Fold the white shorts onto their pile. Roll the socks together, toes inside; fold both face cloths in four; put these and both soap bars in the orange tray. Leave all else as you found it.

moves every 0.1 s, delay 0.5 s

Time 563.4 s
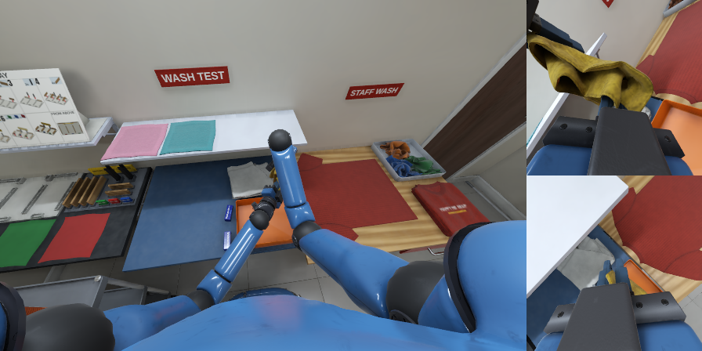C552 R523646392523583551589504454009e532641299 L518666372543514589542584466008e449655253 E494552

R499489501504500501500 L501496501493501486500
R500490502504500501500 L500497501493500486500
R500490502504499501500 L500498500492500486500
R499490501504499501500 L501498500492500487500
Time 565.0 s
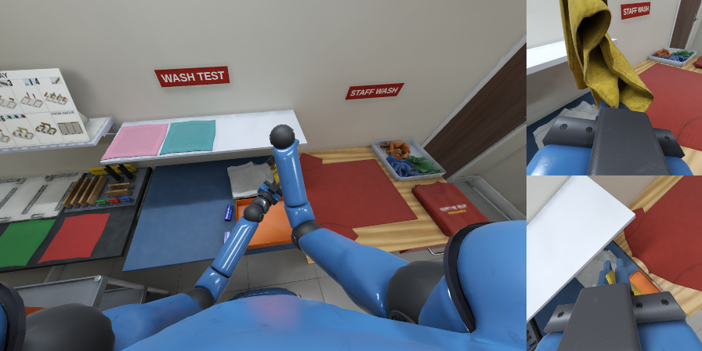C552 R523632394520574565589514457009e531641299 L518662374553513584578531446007e449655254 E494552

hold
hold
L500499500
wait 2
L500502500499500500510
L500507500
L500512499498500501504
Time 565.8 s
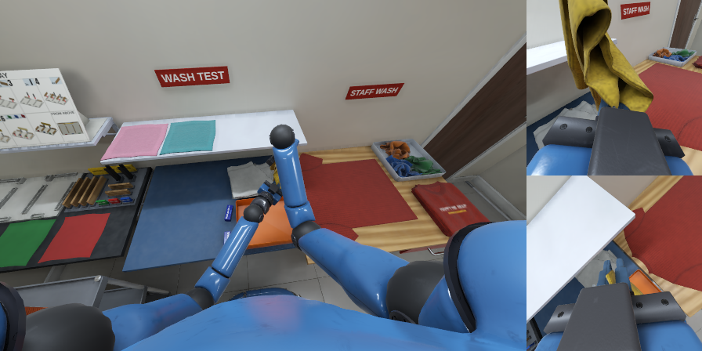C552 R523632394520574565589514457009e531641299 L518662373553513584578531446013e449655254 E494552

L499517498496500502500
L498521495496500502500
L497522493496500502500
L495520488497500502500
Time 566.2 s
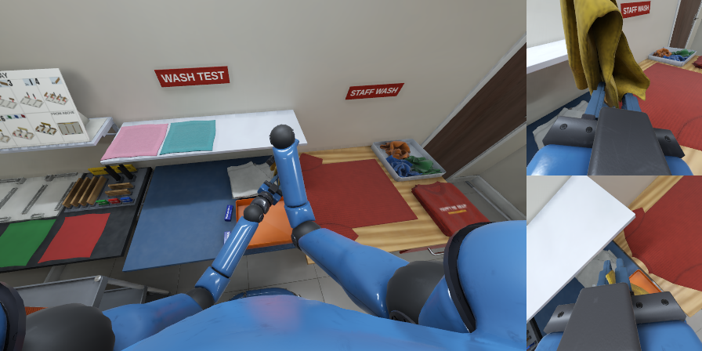C552 R523632394520574565589514457009e531641299 L518663373553514584578530446033e449655254 E494552

L492516482498500502500
L489509477498500500500
L488500475499499498500
L489494477499498496503
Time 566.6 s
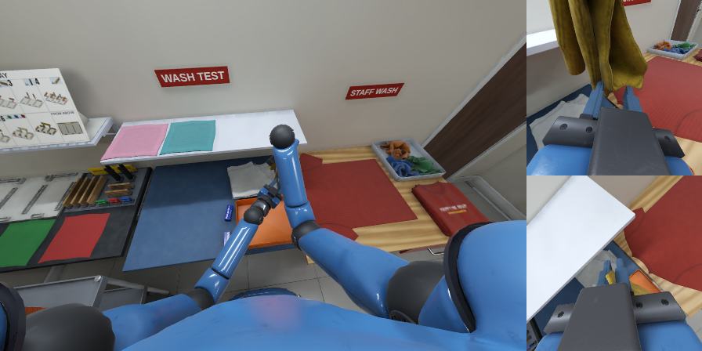C552 R523632394520574565589514457009e531641299 L518670372552519583578530444038e448655254 E494552

L493490484498497494500
L496491491499498494500
L499496497500499497500
L500499500500500500503
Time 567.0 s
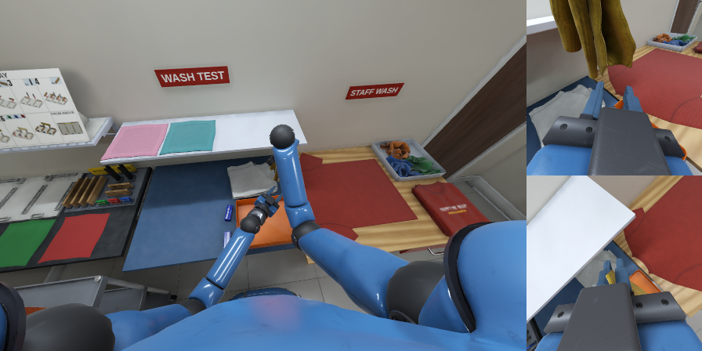C552 R523632394520574565589514457009e531641299 L514677364552523582577528443038e445656247 E494552

L501499500500500500500
hold
hold
hold
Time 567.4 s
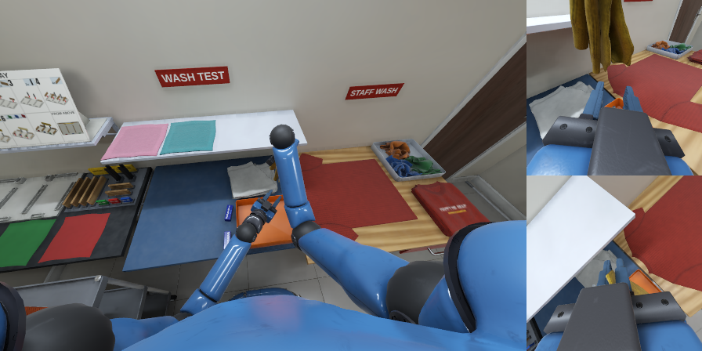C552 R523632394520574565589514457009e531641299 L511673358551520584581521445041e441657240 E494552

hold
hold
L500500500494497489503
L500500500487495478500
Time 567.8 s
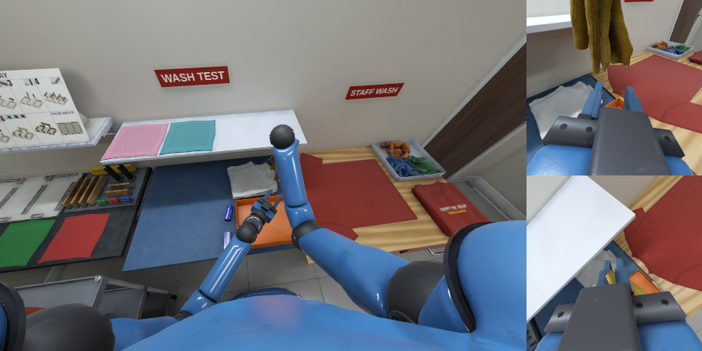C552 R523632394520574565589514457009e531641299 L511673358551520584581521446041e441657239 E494552

L500500500481493469500
L500499500477491462500
L500499500476490459500
L500500500476490459500
L500500499475490459500
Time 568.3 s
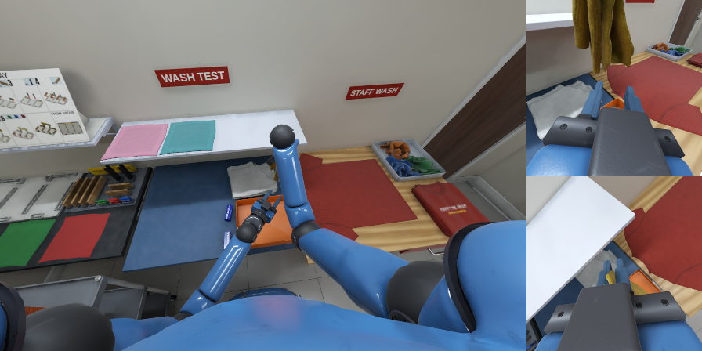C552 R523632394520574565589514457009e531641299 L511673358551520584583514447041e441657239 E494552

L500499499475490458500
L500500500476490458500
L500500500476490459500
L500499500475490459500
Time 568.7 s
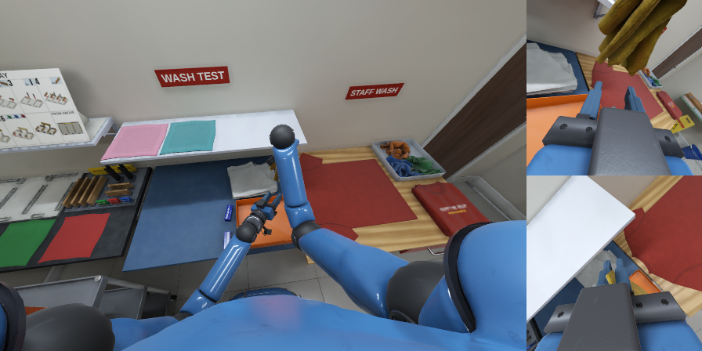C552 R523632394520574565589514457009e531641299 L511673358551520584580452463044e441657240 E494552

L501499499475490459500
L500500500476490459500
L500500500476490459500
L500500500475490459500
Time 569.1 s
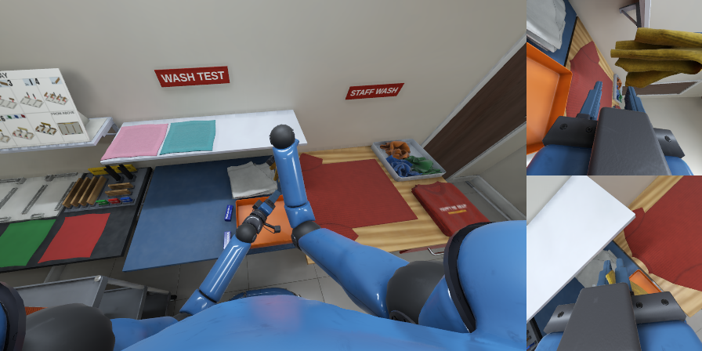C552 R523632394520574565589514457009e531641299 L511673358551520584535406501044e441657239 E494552

L500499499476490460500
L500499500480492466500
L500500500485494474500
L500500500491496485500
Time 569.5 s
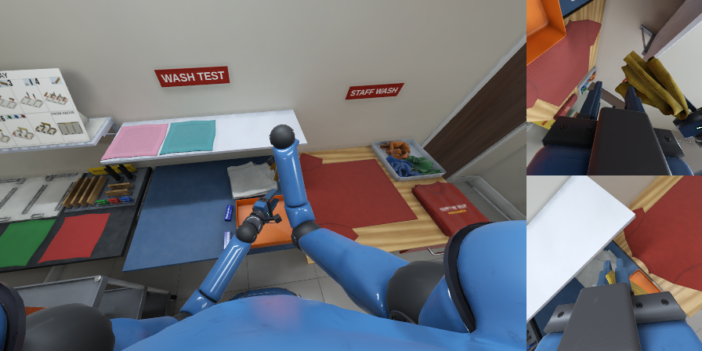C552 R523632394520574565589514457009e531641299 L511673358551520584472412539044e441657240 E494552

hold
hold
hold
L502497501500500499503
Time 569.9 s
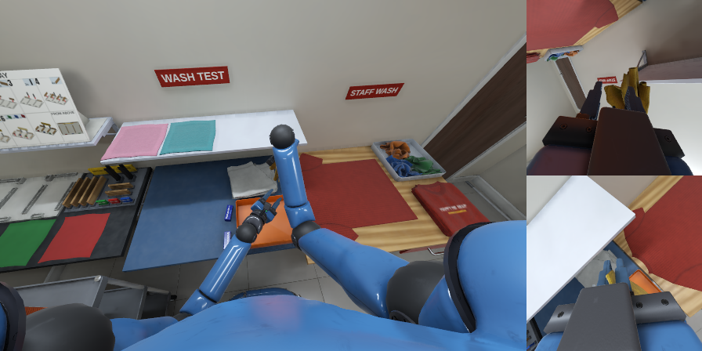C552 R523632394520574565589514457009e531641299 L511673358551521584426461555044e441657240 E494552

L504494503500500498511
L506491505500499497500
L508490507500499496520
L509489509500499496500
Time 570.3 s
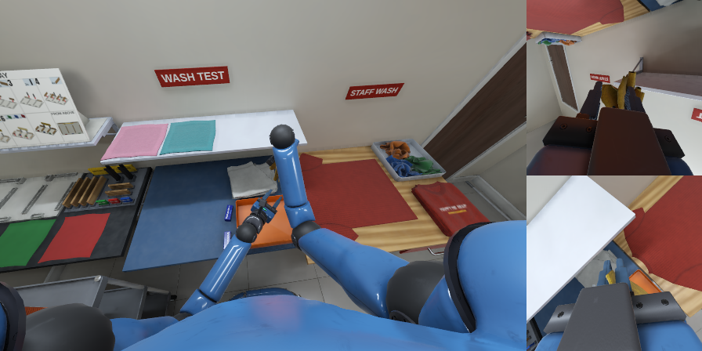C552 R523632394520574565589514457009e531641299 L511673358551521584420475555044e441657240 E494552

L510489511500499495509
L510493511500500495500
L509495511501500496500
L508497512500500497500
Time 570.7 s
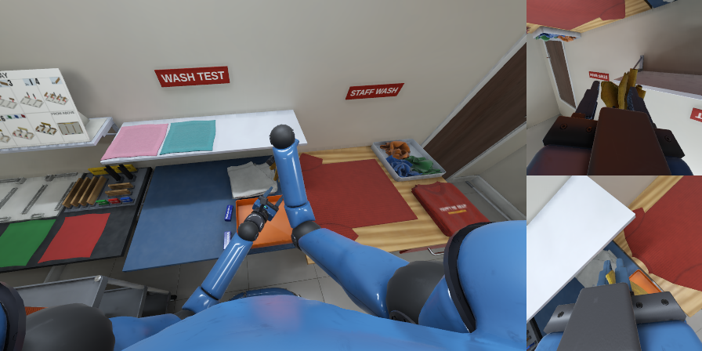C552 R523632394520574565589514457009e531641299 L513670359551519584419479554059e442657241 E494552

L508498513
L508500514500500500500
L508500514500500500497
L509499514
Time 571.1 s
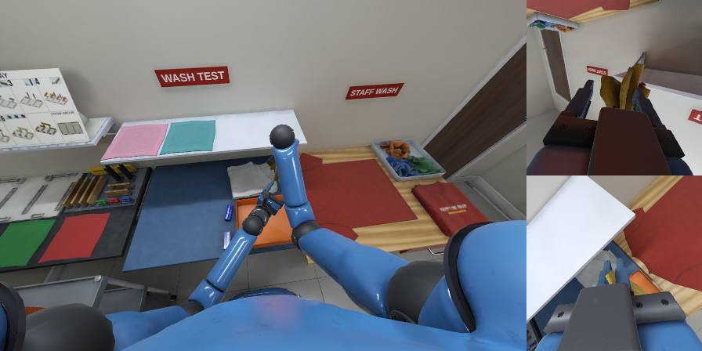C552 R523632394520574565589514457009e531641299 L517666364551515584417484553073e445656246 E494552

L509499514
L508500512500500500492
L507500511500500500478
L506500509
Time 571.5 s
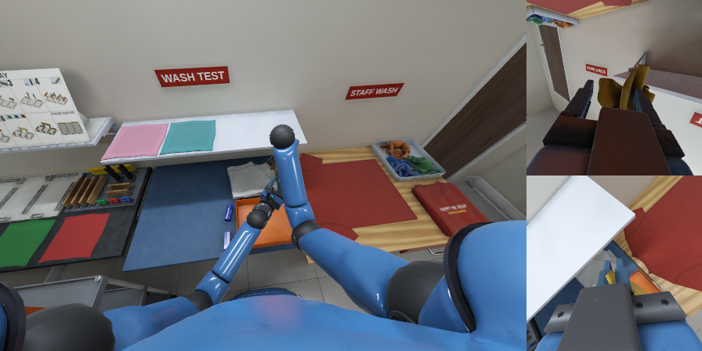C552 R523632394520574565589514457009e531641299 L521666370552514584417486553073e448655252 E494552

L504499507
L502500503
hold
hold
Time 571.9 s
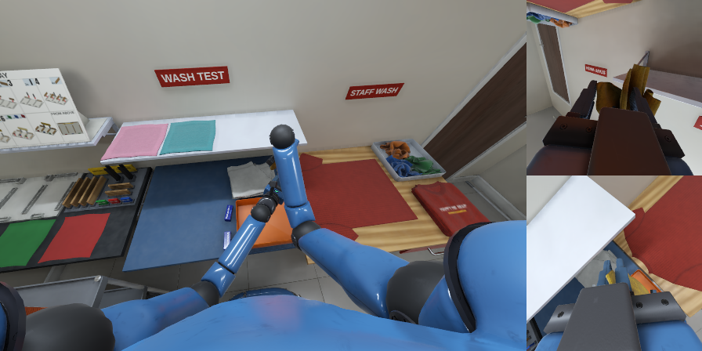C552 R523632394520574565589514457009e531641299 L524666376552514584417486553062e452654258 E494552

hold
hold
hold
L501500499
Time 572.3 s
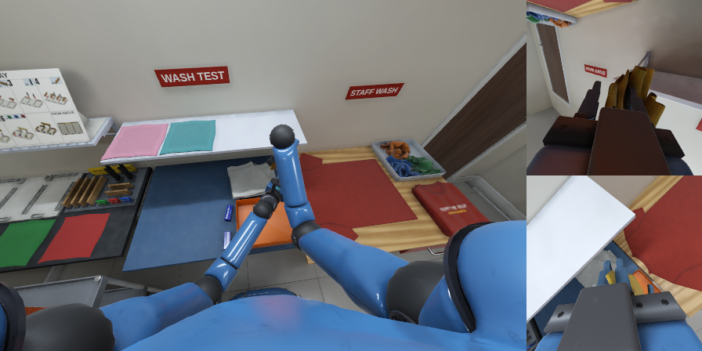C552 R523632394520574565589514457009e531641299 L526666379552514584417486553048e454653261 E494552

hold
hold
L500499500
hold
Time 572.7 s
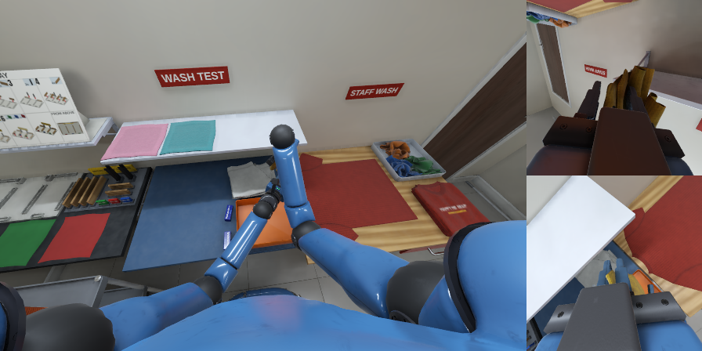C552 R523632394520574565589514457009e531641299 L526666379552514584417486553048e454653261 E494552

hold
hold
hold
hold
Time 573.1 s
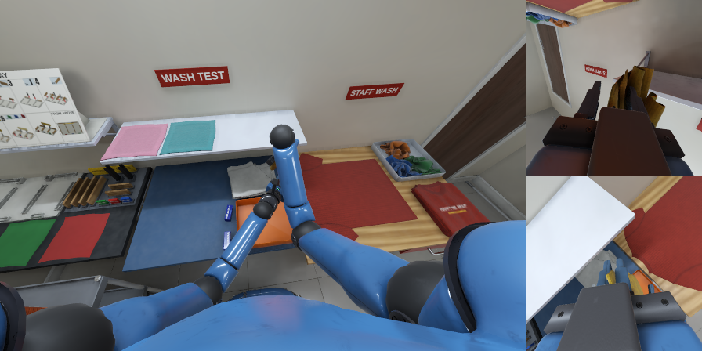C552 R523632394520574565589514457009e531641299 L527666379552514584417486553048e454653261 E494552

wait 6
L500500500500500500494
L499500500500500500482
L499500501
L499500501500500500470
L499499501
L499499501
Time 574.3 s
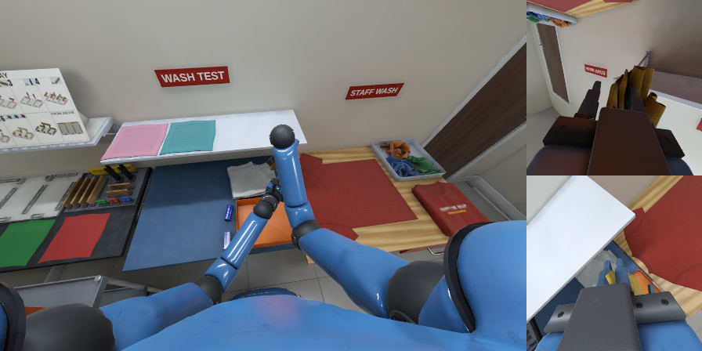C552 R523632394520574565589514457009e531641299 L527666379552514584417486553048e454653261 E494552

hold
hold
L500500500500500500490
hold
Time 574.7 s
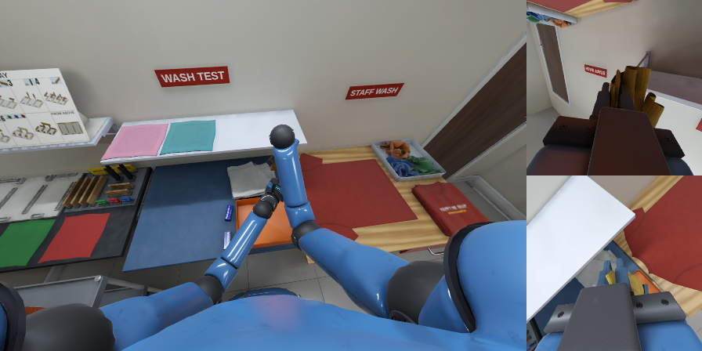C552 R523632394520574565589514457009e531641299 L526666379552514584417486553018e454653262 E494552

hold
L500500500
hold
hold
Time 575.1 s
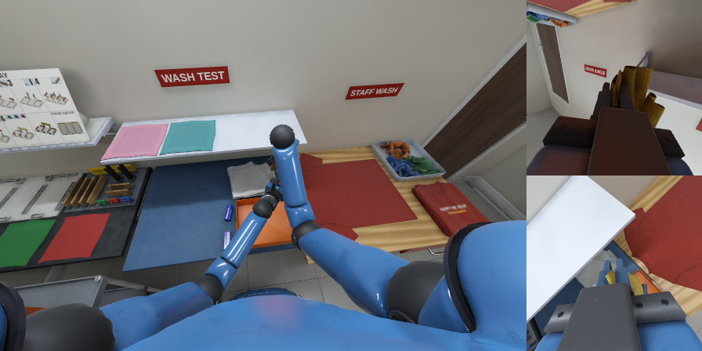C552 R523632394520574565589514457009e531641299 L526666380552514584417486553011e454653262 E494552

hold
hold
hold
hold
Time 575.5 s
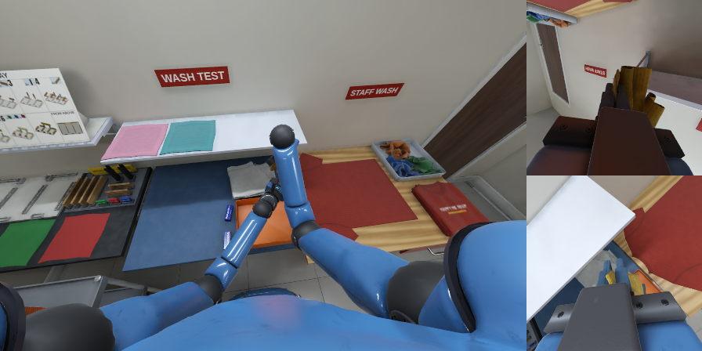C552 R523632394520574565589514457009e531641299 L526666380552514584417486553008e454653262 E494552

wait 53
L500500500500499500505
hold
L500499500
hold
hold
hold
L500500500501500500487
hold
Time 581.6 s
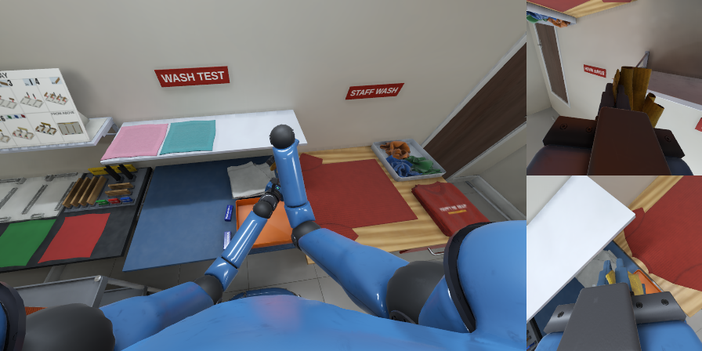C552 R523632394520574565589514457009e531641299 L526666380551514585416486553008e454653262 E494552

hold
hold
hold
hold
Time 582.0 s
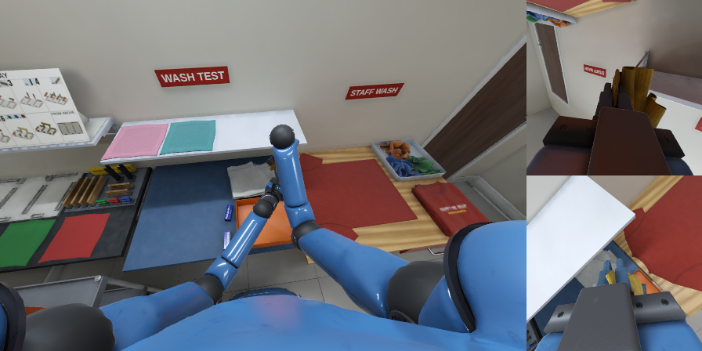C552 R523632394520574565589514457009e531641299 L526666380551514585416486553013e454653262 E494552

hold
hold
hold
hold
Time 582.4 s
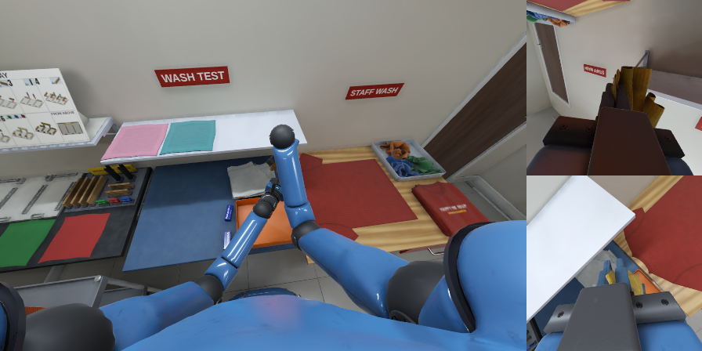C552 R523632394520574565589514457009e531641299 L526666380551513585416486553007e454653262 E494552

hold
R495501500499501498500 L501499498
R490503500498501496500 L501498496500501500500
R486506500496501494500 L501497495501501500500
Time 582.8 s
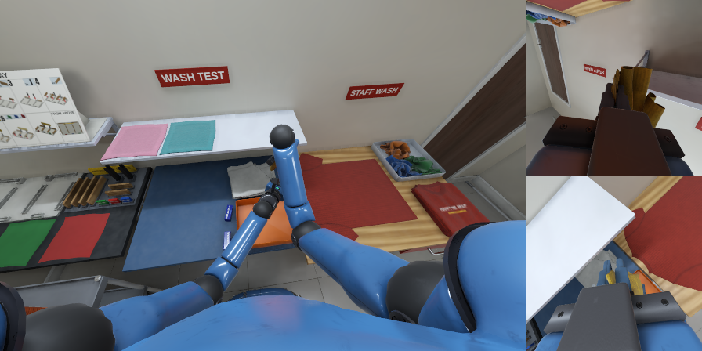C552 R523632394520574565589514457009e531641299 L526666380551513585416486553007e454653262 E494552

R484508500495502492500 L502496494502501499500
R483511500494502490500 L503496493
R484513501494502490500 L502496493501501499500
R486514502493502490500 L502496493502501499500
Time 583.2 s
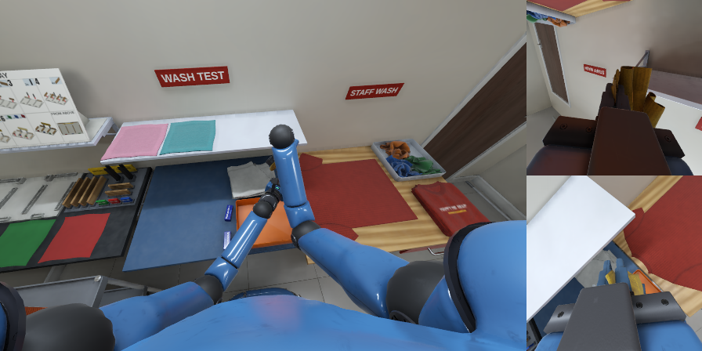C552 R522632394521574564589512456009e530640299 L526666380551513585416486553007e454653262 E494552

R488515502493502490500 L503496493502501499500
R490517502493502490500 L503496493502501499500
R492518501493502490500 L503495493502501500500
R493520499493502490500 L503495492502502500500
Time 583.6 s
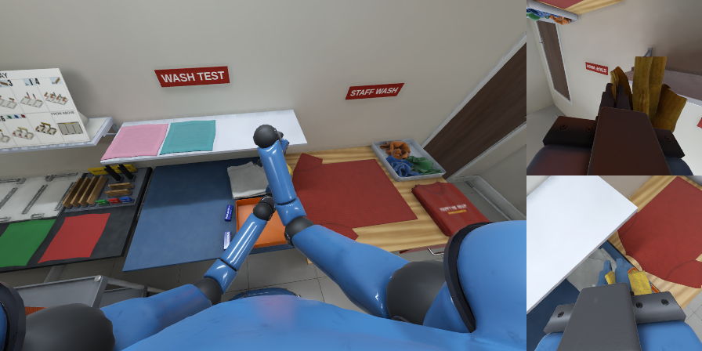C552 R515636395532575558589498454009e524637301 L527664377552511584417486554007e454653260 E494552

R495520497493502490500 L503496492502502499500
R497521496493502490500 L503496492
R499521496492502490500 L503496492501501499500
R501522496492502490500 L503497494502501499500
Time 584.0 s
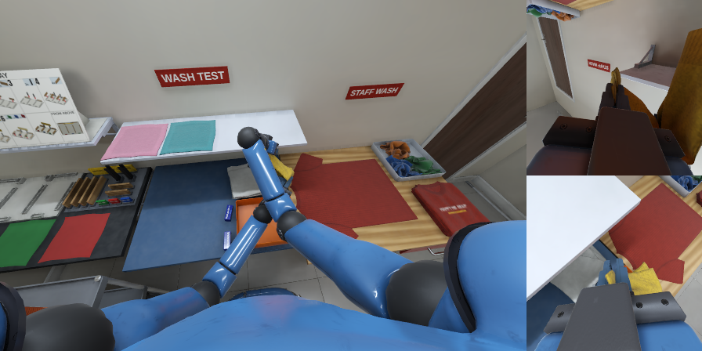C552 R510643396546575548585479452009e518633304 L528663374554508584417486555007e453654258 E494552

R502522496493501491500 L502497495
R503521495493501491500 L502498496501501500500
R504519494493502492500 L502498497
R504515495495501493500 L501498497
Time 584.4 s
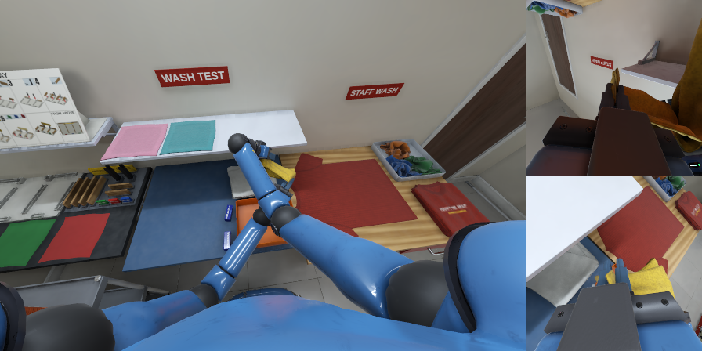C552 R508653395559571538579461453009e514629306 L529661371556506583418485556007e452654256 E494552

R503511496496500495500
R501506498
L501500499501500500500
hold
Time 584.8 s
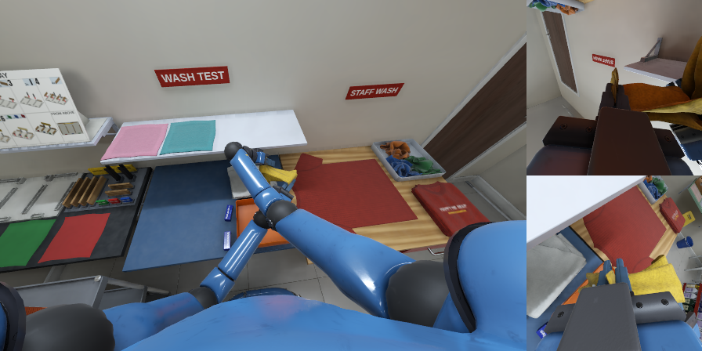C552 R508663393570565529570444456009e510624309 L530660369557504582419484557007e451655254 E494552

hold
L500499500
hold
hold
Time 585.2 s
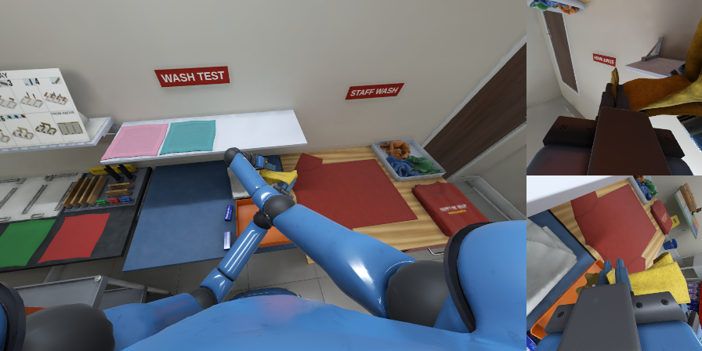C552 R510668392575562524565436459009e509621311 L530659368557504582419484557007e451655254 E494552

hold
hold
hold
hold
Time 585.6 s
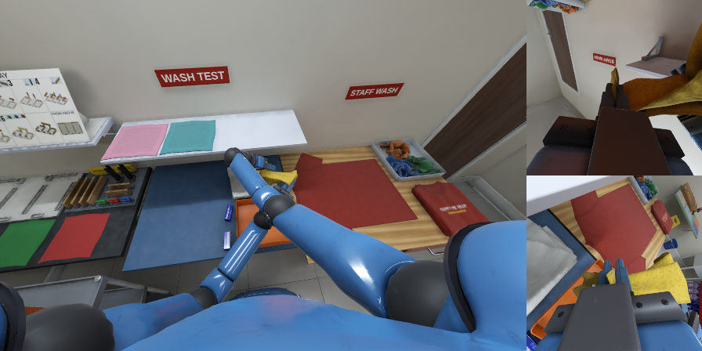C552 R510668392575562524566436459009e509621311 L530660368557503582419484557007e451655254 E494552

hold
hold
hold
hold
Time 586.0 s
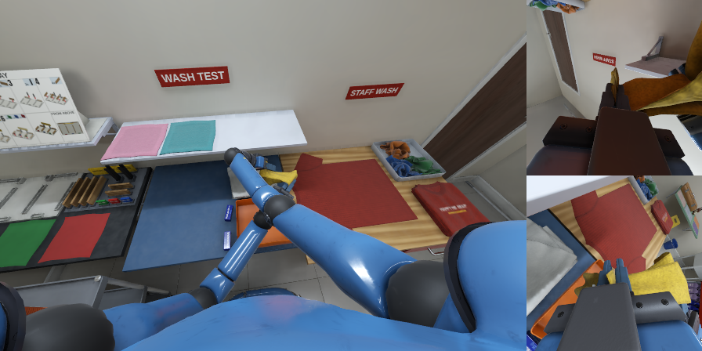C552 R510668392575562524566436459009e509621311 L530659368557503582419484557007e451655254 E494552

hold
R500500500500501499519
hold
R500499500500500500500
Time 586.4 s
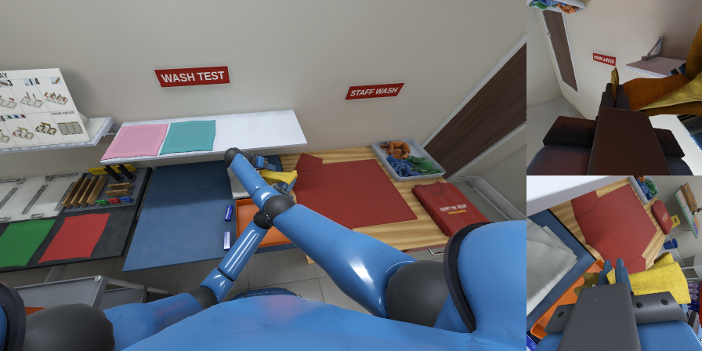C552 R510668392575562524566436459009e509621311 L530659368557503582419484557007e451655254 E494552

hold
hold
hold
R500499499500500500509
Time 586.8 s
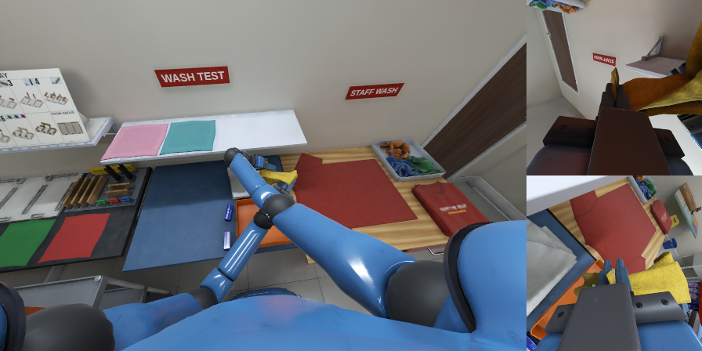C552 R510668392575561524565436459009e509620311 L530659368557503582419484557007e451655254 E494552

R498498499
R495495498500500500505
R487485496500499501500
R478474494500497502500
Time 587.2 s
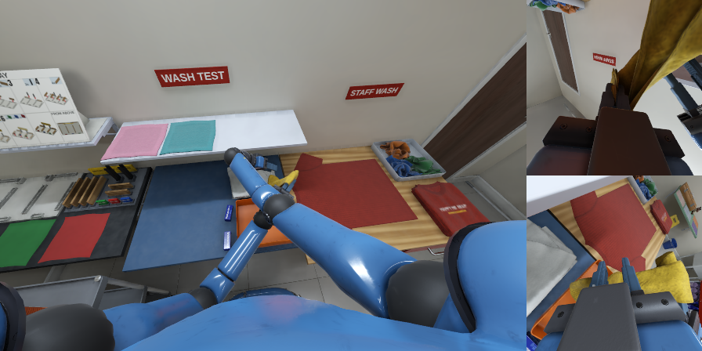C552 R510668392575561524565436459028e509620311 L530659368557503582419484557007e451655254 E494552

R473468493500494503500
R473465493500492504500
R482466495501490506500
R493469497501488508500
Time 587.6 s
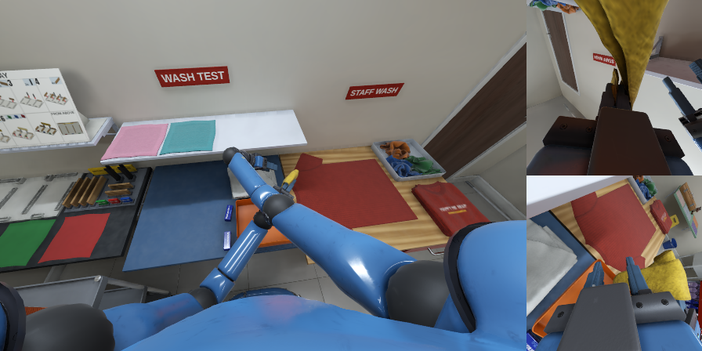C552 R508666391575562524565436459042e508620311 L530659368557503582419484557007e451655254 E494552

R501472499501487509500
R504473500501487509500
R506475500501486508500
R506477500501487508500
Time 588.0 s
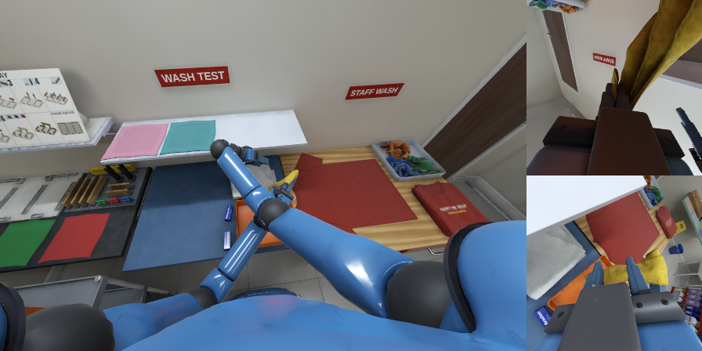C552 R497652389568566532573441466042e505622308 L530659368557503582419484557007e451655254 E494552

R503486500500492505500
hold
R500500500500500500500
hold
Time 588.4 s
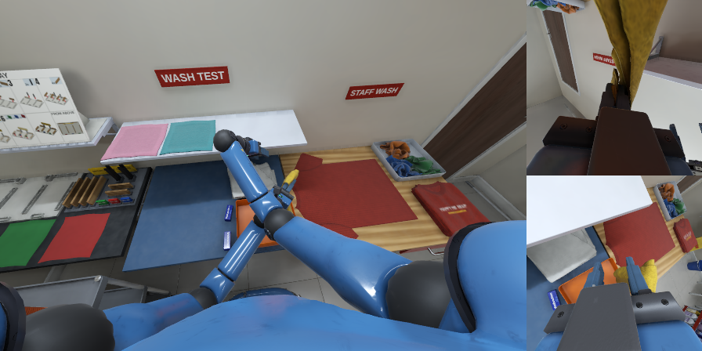C552 R496639388550574545586452482042e509629303 L530659368557503582419484557007e451655254 E494552

R500500500500500500500
R506496500500497501500
R514490500500494503503
R523486500499491504500
